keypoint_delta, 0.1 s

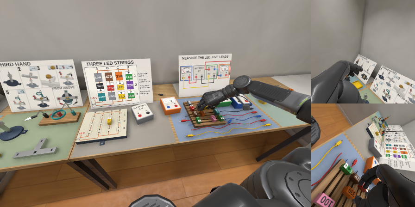R 305 477 474, -5 95 32, -99 0 -15, 25, tips 15 27 124, 23 67 125, 6 67 125, -10 40 66, -22 39 59. L -509 118 129, -13 60 79, 93 35 -11, 96, tips 15 12 123, 21 -106 124, 4 -106 125, -13 -107 122, -28 -104 102. Base. Head -25 40. Camera 560, 2 69 73, 100 -3 0

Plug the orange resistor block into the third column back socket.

R501503500504501502495501500t500500500i500501500m500501500r500500500l501500500 L500500500500500500500500500 B500500500 E501500
